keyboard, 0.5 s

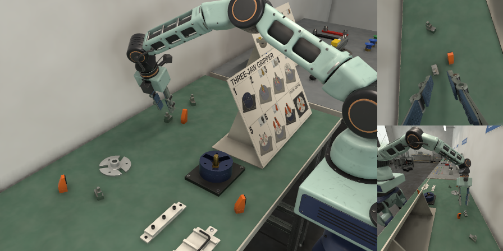R -82 632 1117, 22 90 38, 88 -2 -48, 38. Base. Camera 1573, 0 54 84, 100 0 0

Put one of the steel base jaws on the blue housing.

> a6 f8 w13 z3
